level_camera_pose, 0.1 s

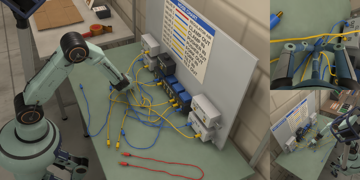R -52 1075 1170, 11 69 72, 90 -37 22, 2, tips 0 -10 132, 6 3 129, -7 6 133. Base. Camera 1105, 0 70 72, 100 0 0
R487769542511569572590463522002t500500500i500500500m500500500 B500500500

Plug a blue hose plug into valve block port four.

R489767540514571569591464518000t500505497i497499499m507494494
